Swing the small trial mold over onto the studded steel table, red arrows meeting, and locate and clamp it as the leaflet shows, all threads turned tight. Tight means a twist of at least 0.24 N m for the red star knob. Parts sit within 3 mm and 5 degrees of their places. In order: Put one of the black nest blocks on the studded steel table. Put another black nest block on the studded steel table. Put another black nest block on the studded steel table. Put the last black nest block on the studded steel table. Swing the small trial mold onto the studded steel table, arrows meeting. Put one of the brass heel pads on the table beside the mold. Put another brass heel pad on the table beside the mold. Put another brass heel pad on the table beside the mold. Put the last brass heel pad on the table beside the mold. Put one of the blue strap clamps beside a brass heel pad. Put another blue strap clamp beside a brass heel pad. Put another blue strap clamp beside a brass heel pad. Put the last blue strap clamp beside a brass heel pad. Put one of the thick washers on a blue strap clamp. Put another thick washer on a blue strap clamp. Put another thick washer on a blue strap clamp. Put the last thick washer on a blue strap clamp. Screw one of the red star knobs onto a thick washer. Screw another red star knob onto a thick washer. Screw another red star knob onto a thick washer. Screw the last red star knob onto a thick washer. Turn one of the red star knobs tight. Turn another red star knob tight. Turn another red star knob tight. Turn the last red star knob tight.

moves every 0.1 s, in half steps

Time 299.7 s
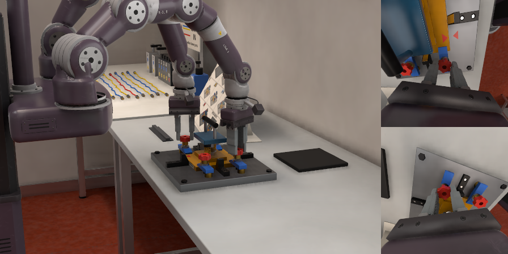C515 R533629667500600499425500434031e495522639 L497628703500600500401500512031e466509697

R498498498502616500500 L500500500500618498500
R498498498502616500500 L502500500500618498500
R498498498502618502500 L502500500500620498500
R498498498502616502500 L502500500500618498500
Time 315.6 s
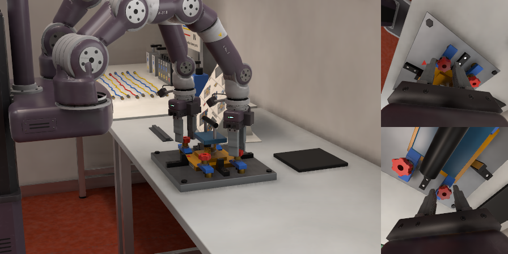C515 R533630667500600500533500594042e495522638 L497629703500600500566500575042e467509697

R498500498500386500500 L498498500500382500500
R500498498500388498500 L498498498500384500500
R498498498500386498500 L498498498500384500500
R498498500498386500500 L498498500500384500500
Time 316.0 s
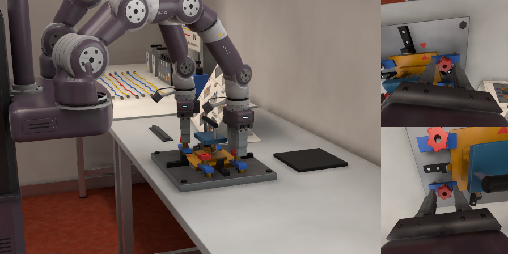C515 R533630667500600500462500592042e495522638 L497629703500600500497500600042e467509697

R498498500498386500500 L498498500500382500500
R498498500500386500500 L498498500498382500500
R498498498500386498500 L498498498498382500500
R498498498500388498500 L498498498500384500500
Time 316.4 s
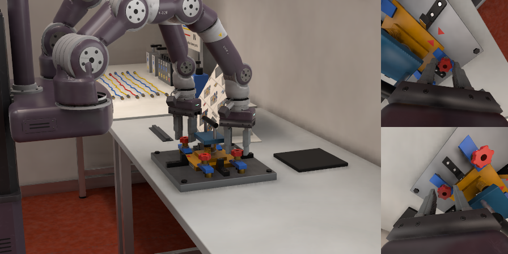C515 R533630667500600500402500522042e495523638 L497629703500600500415500552042e467509697

R498498498500388500500 L498498498500384500500
R498498500500388500500 L498498498500384500500
R498498500500386498500 L498500500500382500500
R498498500500386498500 L498500500500382500500
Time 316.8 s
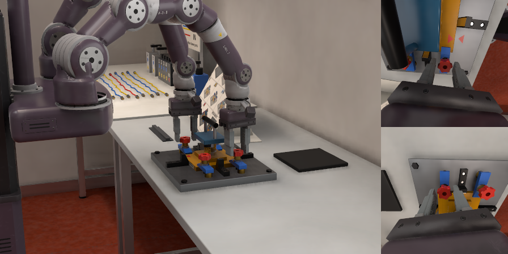C515 R533630667500600500419500442042e495522638 L497630703500600500405500469042e467509697

R498498498500386498500 L498498500500384500500
R498498498500386498500 L498498498500390500500
R498498498500386498500 L498498498500430500500
R498498500498394500460 L498498498500474500460
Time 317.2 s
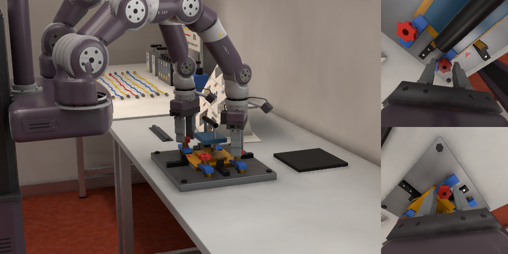C515 R533630667500600500489500401040e495522638 L497629703499600500442499419040e467509697

R498498500500434500460 L498498500500496500460
R500498500500476500467 L498498500500500498469
hold
hold
hold
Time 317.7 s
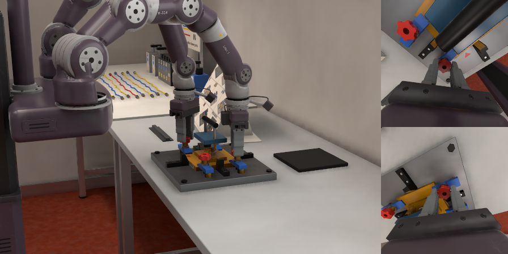C515 R533630667500600500509500400032e495523638 L497629703500600500442500418031e467509697

R500498500500546498500 L498498500502548500500
R500500500500592500500 L498498500502594500500
R500500500502612500500 L498498500502610500500
R500500500502612500500 L500498500502610500500
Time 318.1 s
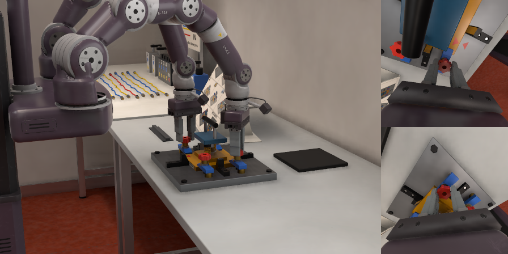C515 R533630667500600500457500410032e495523638 L497629703500600500408499460031e467509697

R500500500500612500500 L500498500502610498500
R498500500500612500500 L500498500500610498500
R498498500500612500500 L500498502500612498500
R498498498500612500500 L502498500500612498500
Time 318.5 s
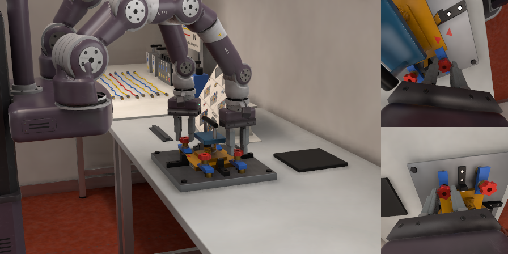C515 R533630667500600500404500471032e495523638 L497629703499600500408499540031e467509697

R498500498502612500500 L502498500500610498500
R498500498502612500500 L502498500500610498500
R498500500500612502500 L502498500500612498500
R498500500500612502500 L504498500500612498500
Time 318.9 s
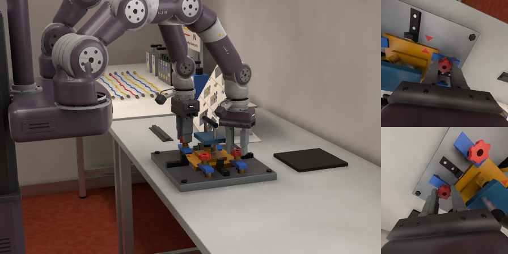C515 R533630667500600499414501552032e495523638 L496630703499600500467500594031e467510697

R498498500502612502500 L504498500500612498500
R498498500502612500500 L504498498500612498500
R498500500502612500500 L504498498498612498500
R498500500502612500500 L504498498498610498500
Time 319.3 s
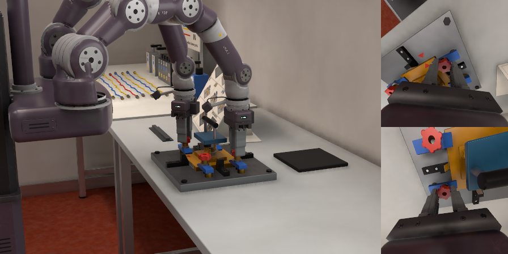C515 R533630667500600499480501598032e495523638 L497630703499600500548500588031e467510697

R498500500502612502500 L502498496498612498500
R498500500502610500500 L502498496498608498500
R498500500502596500500 L502498496498594498500
R498500500502578500500 L502498496500578498500
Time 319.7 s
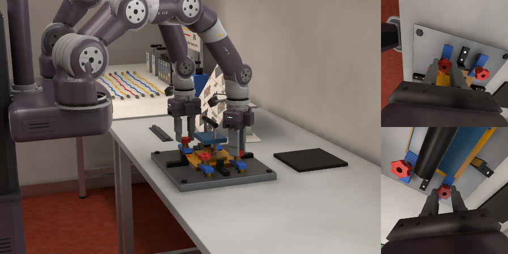C515 R533630667500600499549501587031e495523638 L497630703500600500593500537031e467510698

R498500500502560500500 L502498496500562498500
R498500500502546500500 L500498496500546498500
R498498500502526500500 L500498496498526498500
hold
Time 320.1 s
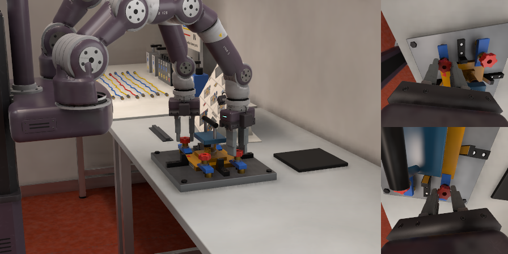C515 R533630667500600500579500561031e495523638 L497630703500600500600500497031e467510698

R498498500500504500500
hold
hold
L498498498500500500500
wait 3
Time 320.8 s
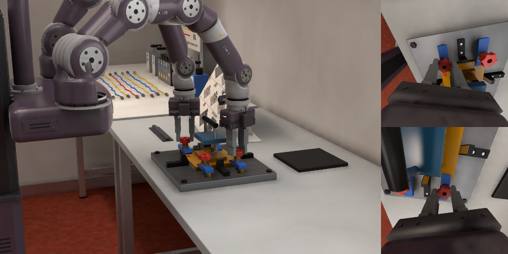C515 R533630667500600500580500560032e495523638 L497630703500600500600500496031e467510698

R498498500502502500511 L498498498500500500511
hold
L500498496500502500500
hold
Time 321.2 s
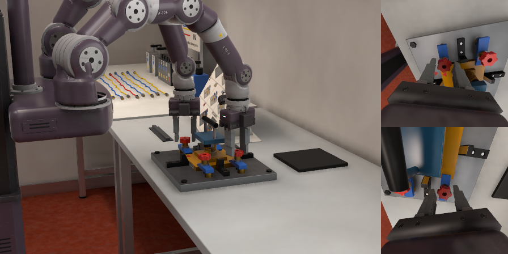C515 R533630667500600500581500559043e495523638 L497630703500600500600500495042e467510697

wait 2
R498496498 L498496500
R498474498 L498474500
R498444498 L498444500
R503418488 L489418507
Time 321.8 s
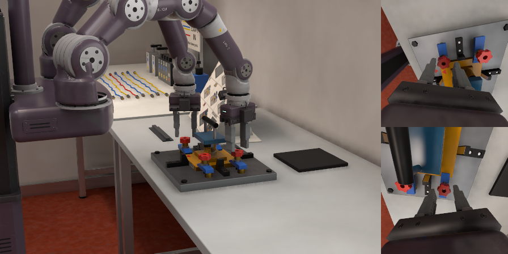C515 R533625667500600501581500559043e494518637 L497624703500600500600500495042e464505697

R509406475 L478406516
R517404460 L467406526500500500500
R524412448 L456414537
R526428451 L458428536
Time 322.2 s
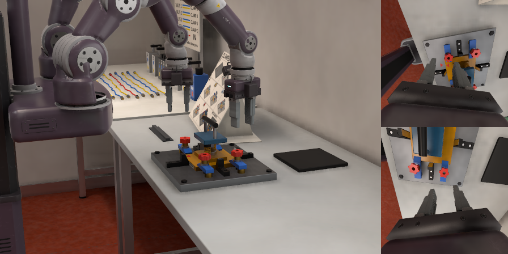C515 R537605660500600501581499559043e491506630 L491605709501600500600499495042e451491698

R521444460 L467444528
R511466475 L480468518
R503486488 L491488507
hold
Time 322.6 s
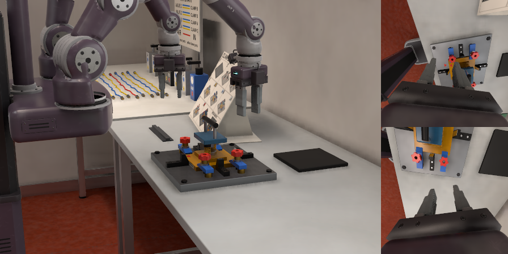C515 R540597654500600501581500559043e490502625 L486597713500600500600500495042e444486699

hold
hold
R496498500
hold
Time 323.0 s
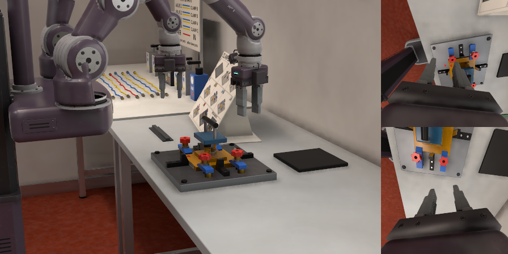C515 R540598654499600500581500559043e490502626 L486597713500600500600500495042e444486699

hold
hold
hold
hold
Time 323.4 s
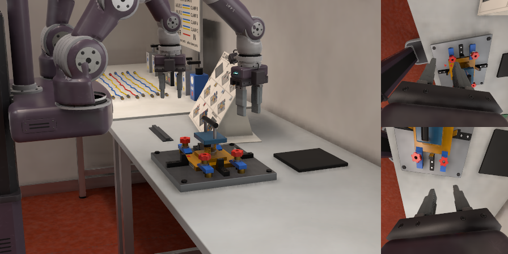C515 R540598654499600500581500559043e490502626 L486597713500600500600500495042e444486699

hold
hold
hold
hold
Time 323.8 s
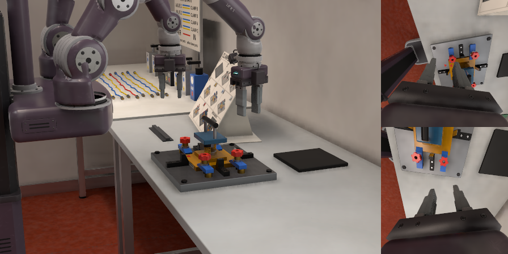C515 R540598654499600500581500559043e490502626 L486597713500600500600500495042e444486699

done
